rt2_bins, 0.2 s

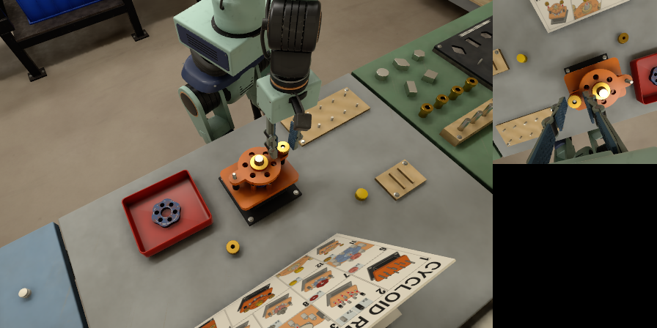R 339 -192 135, 1 0 -100, -34 -94 0, 38. Base. Camera 566 -515 682, -39 36 -85, 73 69 -4

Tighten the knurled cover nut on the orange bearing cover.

0 128 128 129 128 128 209 184 128 128 128
